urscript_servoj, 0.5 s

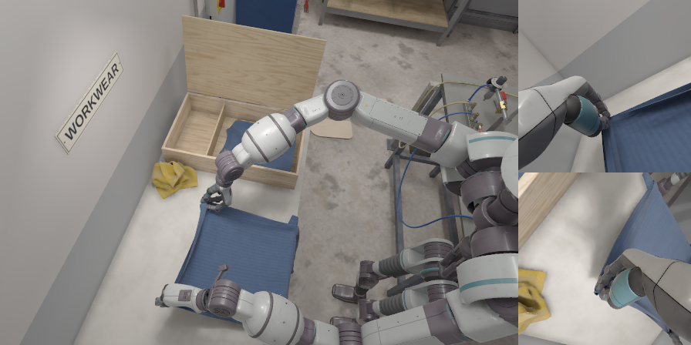R joints 103 21 -119 65 -71 48 35, 898 -70 983, 75 21 -62, -65 13 -75, 0, tips 22 55 151, 37 65 154, 6 66 153. L joints 43 16 -9 82 5 -58 16, 901 314 984, 34 5 -94, -93 -14 -34, 0, tips 21 -55 151, 29 -70 154, 5 -68 153. Torso joints 558. Base. Camera 642 497 2146, 5 -54 -84, -98 -19 6
servoj([1.7913, 0.3600, -2.0753, 1.1387, -1.2336, 0.8350, 0.6163]) # right
rq_move(255) # right
set_thumb([0.022, 0.055, 0.151]) # right
set_index([0.037, 0.065, 0.154]) # right
set_middle([0.006, 0.066, 0.153]) # right
servoj([0.7527, 0.2860, -0.1496, 1.4299, 0.0892, -1.0176, 0.2847]) # left
rq_move(255) # left
set_thumb([0.021, -0.055, 0.151]) # left
set_index([0.029, -0.070, 0.154]) # left
set_middle([0.005, -0.068, 0.153]) # left
set_torso([0.558])
set_base([0.000, 0.000, 0.0000])

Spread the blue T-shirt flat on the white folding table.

servoj([1.7278, 0.2832, -2.0371, 0.9403, -1.2011, 0.8736, 0.5134]) # right
set_thumb([0.025, 0.081, 0.138]) # right
set_index([0.029, 0.047, 0.145]) # right
set_middle([0.007, 0.057, 0.148]) # right
servoj([0.8298, 0.2712, -0.1678, 1.2719, 0.1123, -0.9312, 0.2465]) # left
set_thumb([0.025, -0.080, 0.139]) # left
set_index([0.029, -0.049, 0.144]) # left
set_middle([0.006, -0.061, 0.149]) # left
set_base([0.000, 0.000, 0.0001])
